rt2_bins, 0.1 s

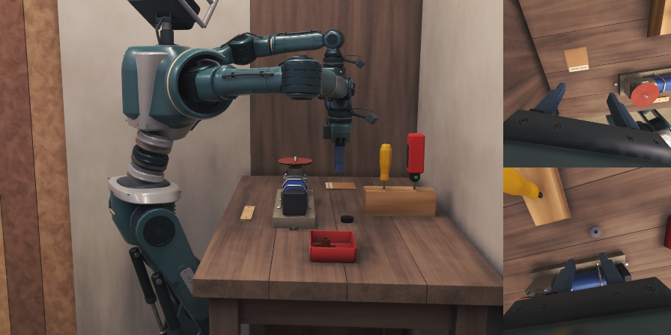R 399 -319 144, 0 1 -100, -49 -87 -1, 46. L 582 1 279, 0 -1 -100, -78 -62 0, 78. Base. Camera -504 -1701 448, 42 89 -18, 91 -42 0

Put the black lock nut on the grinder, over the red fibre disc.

0 129 120 111 128 128 128 150 128 128 128 128 128 128 75 128 128 128
